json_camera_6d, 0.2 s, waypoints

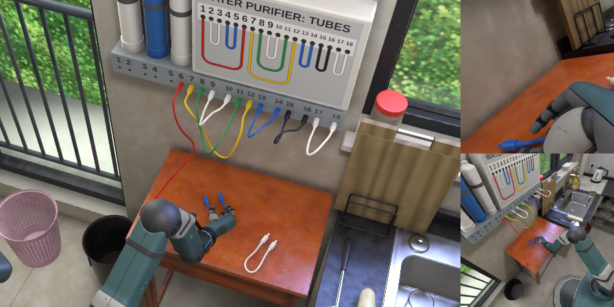R -32 179 1936, -14 -44 89, 99 -5 13, 12, tips 15 27 125, 16 66 126, 6 43 75. Base. Camera 1649, 4 -63 -78
{"arm": {"position": [-0.032, 0.179, 1.936], "rotation": [0.010, -0.897, -0.443, 0.990, -0.053, 0.129], "gripper": 0.012, "thumb": [0.015, 0.027, 0.125], "index": [0.016, 0.066, 0.126], "middle": [0.006, 0.043, 0.075]}, "base": [0.000, 0.000, 0.000]}

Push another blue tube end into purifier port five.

{"arm": {"position": [-0.030, 0.163, 1.951], "rotation": [0.009, -0.898, -0.441, 0.988, -0.059, 0.141], "gripper": 0.012, "thumb": [0.016, 0.027, 0.125], "index": [0.015, 0.066, 0.126], "middle": [0.006, 0.043, 0.075]}, "base": [0.000, 0.000, 0.000]}
